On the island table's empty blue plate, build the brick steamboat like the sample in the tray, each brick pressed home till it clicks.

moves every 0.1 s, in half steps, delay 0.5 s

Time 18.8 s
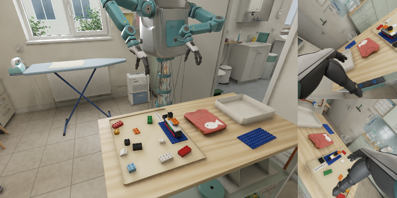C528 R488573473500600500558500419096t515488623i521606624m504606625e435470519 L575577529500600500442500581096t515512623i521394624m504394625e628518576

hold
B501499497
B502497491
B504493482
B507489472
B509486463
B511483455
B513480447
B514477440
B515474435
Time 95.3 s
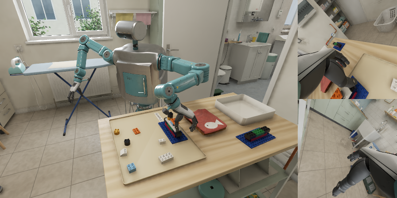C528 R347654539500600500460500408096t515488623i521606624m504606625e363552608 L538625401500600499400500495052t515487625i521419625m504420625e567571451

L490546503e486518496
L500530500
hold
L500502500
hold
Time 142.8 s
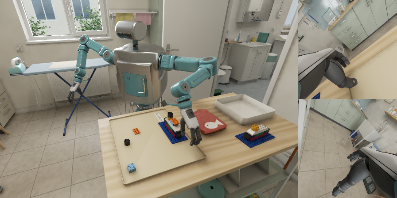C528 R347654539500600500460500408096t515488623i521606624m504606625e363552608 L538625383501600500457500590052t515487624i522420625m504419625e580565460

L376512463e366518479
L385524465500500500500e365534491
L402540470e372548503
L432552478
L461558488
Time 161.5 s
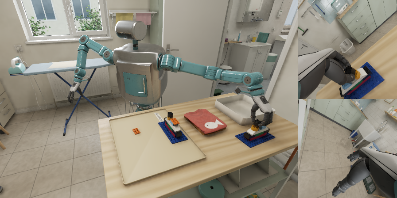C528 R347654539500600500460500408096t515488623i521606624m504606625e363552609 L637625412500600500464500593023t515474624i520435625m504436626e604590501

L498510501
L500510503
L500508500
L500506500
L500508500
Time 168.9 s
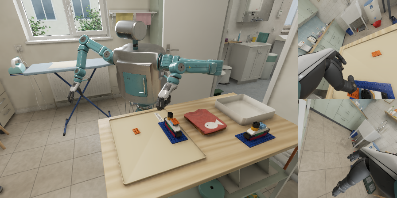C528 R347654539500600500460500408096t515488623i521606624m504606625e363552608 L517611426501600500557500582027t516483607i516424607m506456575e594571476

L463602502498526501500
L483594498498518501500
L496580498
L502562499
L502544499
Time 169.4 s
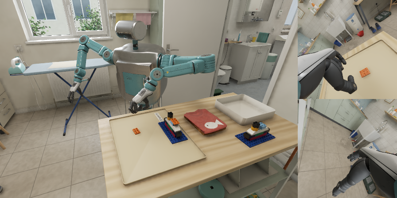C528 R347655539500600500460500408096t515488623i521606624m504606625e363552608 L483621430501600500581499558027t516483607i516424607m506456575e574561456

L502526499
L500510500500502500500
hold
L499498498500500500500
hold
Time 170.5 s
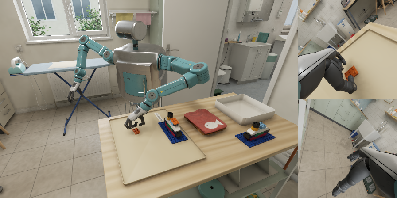C528 R347654539500600500460500408096t515488623i521606624m504606625e363552608 L478647430500600500589500546027t516483607i516424607m506456575e566572450

hold
hold
hold
L500502500t500499500i500501500
Lt500495500i500505500
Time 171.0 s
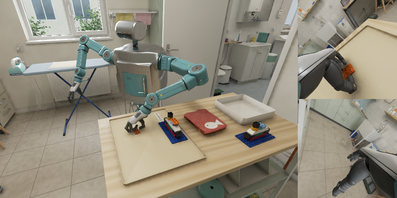C528 R347654539500600500460500408096t515488623i521606624m504606625e363552609 L478652430500600500589500546027t516483607i516424607m506456575e565574450

L500502500
Li501505500
Lt501498500i501505500
Li501505501
Lt500503500i501505500
Li500502500
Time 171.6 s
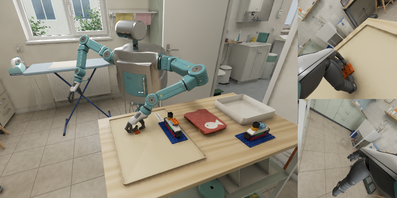C528 R347654539500600500460500408096t515488623i521606624m504606625e363552609 L478653430500600500589500546025t516481607i516426607m506456575e565574450

Lt500494498i500504498m500500498
Lt501486496i501510495m500500497
Lt501482494i502513493m500500497
Lt501485495i503514493m500500497
Lt501484494i503516492m500500497
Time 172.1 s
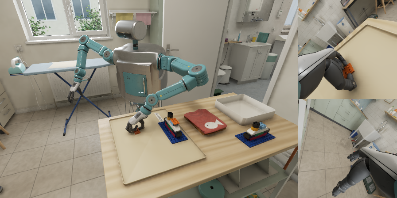C528 R347654539500600500460500408096t515488623i521606624m504606625e363552609 L478653430500600500589500546018t517478607i518433608m506456575e565574450

L500492500m500500497
L500474500m500500497
L500446500500498500500
L502422499500496500500m500500497
L512404498500490500500
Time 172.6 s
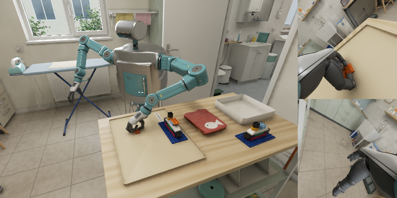C528 R347654539500600500460500408096t515488623i521606624m504606625e363552609 L478653430500600500589500546016t517476607i517434607m506456571e565574450

L527390498500480500500m500500497e536454527
L553392498500472500500e556462542
L581408495500468500500
L607434491500468500500m500499498
L622464490502470499500
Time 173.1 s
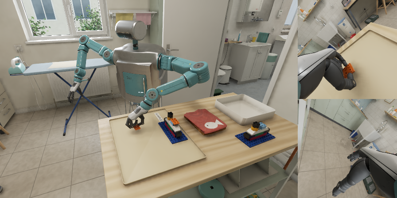C528 R347654539500600500460500408096t515488623i521606624m504606625e363552609 L478643430500600500588500548015t518476608i517434608m506456567e567569451

L629484489502470499500
L633496491502468499500
L634500490499468498500
L634502490499468498500e542568595
L634502490502468499500
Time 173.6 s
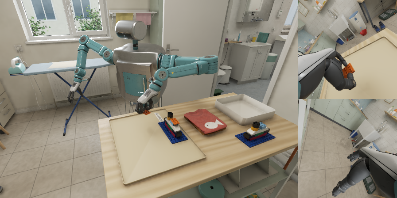C528 R347654539500600500460500408096t515488623i521606624m504606625e363552609 L495618429499600499574501567016t518476608i517434608m506456564e584564464

L633502488502470499500
L633502488500470497500
L634502490500468497500e507538562
L634502490500468497500e503534550
L634500490502468499500e501528541
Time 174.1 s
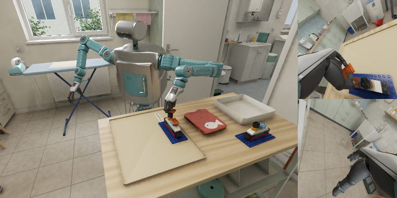C528 R347654539500600500460500408096t515488623i521606624m504606625e363552609 L529616426499600499552501585016t518476608i517434608m506455562e601580489

L632500489500468500500e500514531
L632500489499468498500e501508526
L633502491500468497500e500504513
L633500488500468497500e500502503
L633500488500468497500t499484492i503516492e501496494
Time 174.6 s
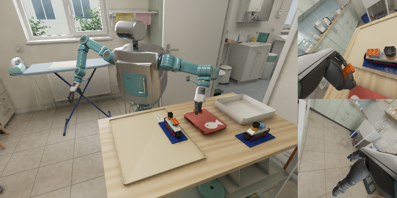C528 R347654539500600500460500408096t515488623i521606624m504606625e363552609 L564617424499600500527500596016t518476608i517434608m506455562e604592507

L632498489499470498500e501492489
L632500489499470498500e502486480
L632504489500468497500e501482473
L626512489500470497500
L613520489499474498500
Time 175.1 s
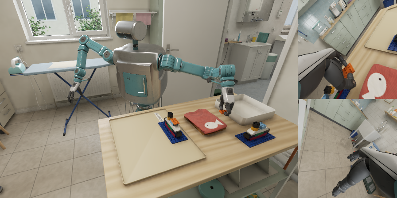C528 R347654539500600500460500408096t515488623i521606624m504606625e363552609 L599617421499600500498500600016t518476608i517434608m506455562e604594512

L592532491499480496500
L566546492
L539548494500496497500
L517542496
L503528497
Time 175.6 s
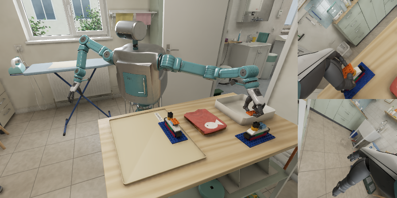C528 R347654539500600500460500408096t515488623i521606624m504606625e363552609 L634618419499600501471499596016t517475607i517434608m506455562e605590506

hold
hold
L502500499
hold
hold
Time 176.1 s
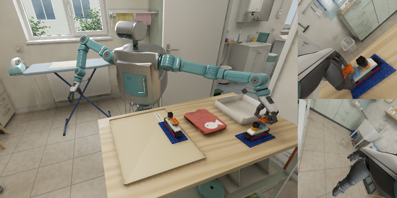C528 R347654539500600500460500408096t515488623i521606624m504606625e363552608 L649629418500600501462499593016t517475607i517434608m506455562e604588501

L500502500498500504500
L500502500498500507500
L500504500498500507500
L499504498499502506500
L500506500
L500506500
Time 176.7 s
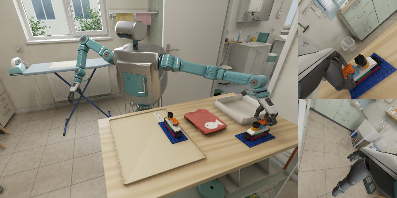C528 R347654539500600500460500408096t515488623i521606624m504606625e363552608 L649630417500600500462500593016t517475607i517434608m506455562e604588501

L500506500
L500508500
L500510500
L501512502
L501516502
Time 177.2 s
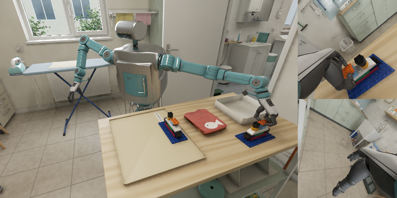C528 R347654539500600500460500408096t515488623i521606624m504606625e363552609 L649631417495600499463499593016t517475607i517434608m506455562e604588499

L500520500
L500520500502500499500
L501520502
L501520502
L501518502e497512500
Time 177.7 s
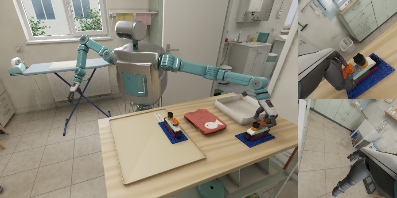C528 R347654539500600500460500408096t515488623i521606624m504606625e363552609 L649633417495600499463499593016t516475607i517434608m506455562e604589499

L501510502t502484494
L501502502500500503500
L501500502
hold
hold
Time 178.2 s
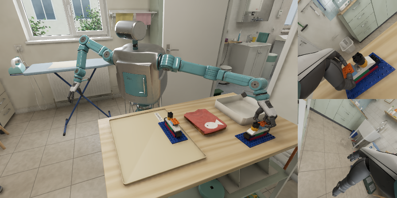C528 R347655539500600500460500408096t515488623i521606624m504606625e363552608 L649634417496600499463500593016t516475606i517433608m506455562e604589500

hold
hold
hold
L503502500
hold
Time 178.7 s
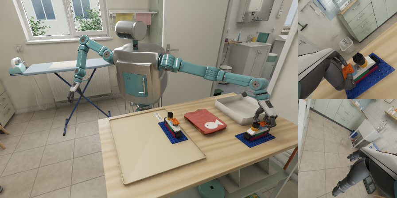C528 R347654539500600500460500408096t515488623i521606624m504606625e363552609 L649634417495600499463499593016t516475607i517433608m506455562e603590499

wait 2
L500500500t501492497i502509496
Lt500499500i500501500
Lt500501500i500499500
L500500500t499502500i499498500
Lt500503500i500497500
L500498500t500504501i500497500
L500486500t498508500i499491499m500501504
L500472500t498512507i498487505m500501506
L499454498t498513513i498484514m500500507
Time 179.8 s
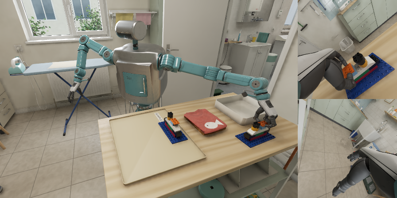C528 R347654539500600500460500408096t515488623i521606624m504606625e363552609 L649633417495600499463499593017t517476607i517432608m506455562e603590499

L496438501502500499500t500515515i500488516m500500506
L492424506502500496500t500509510i500494510m500500506
L485416510502500493500t502504504i500496504
L480424514i500497501
L479436515502500496500t500501500
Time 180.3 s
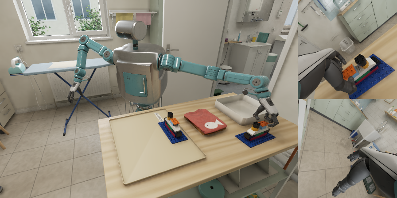C528 R347654539500600500460500408096t515488623i521606624m504606625e363552609 L649630417495600499463499593033t515487612i515420612m506456567e604589499

L482450515t500502500e499504506
L485464513500500497500t499502500
L490480506
hold
L500500500
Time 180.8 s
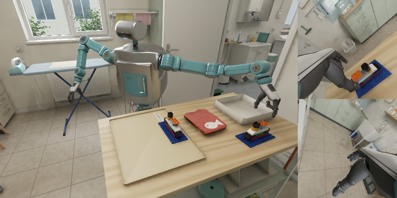C528 R347654539500600500460500408096t515488623i521606624m504606625e363552609 L646610420498600500463500593051t516498624i515407626m506456574e604585501

hold
hold
hold
hold
hold
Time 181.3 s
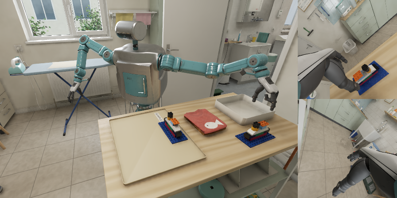C528 R347654539500600500460500408096t515488623i521606624m504606625e363552608 L643603422500600500463500593053t515500624i515407626m506456574e605585502

hold
hold
hold
hold
hold
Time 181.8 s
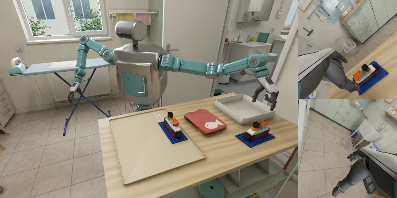C528 R347654539500600500460500408096t515488623i521606624m504606625e363552608 L643604422500600500463500593053t515500624i515407626m506456574e605585502

hold
hold
hold
hold
hold
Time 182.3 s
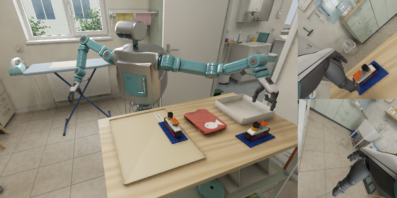C528 R347654539500600500460500408096t515488623i521606624m504606625e363552608 L643604422500600500463500593053t515500624i515407626m506456574e605585502

done
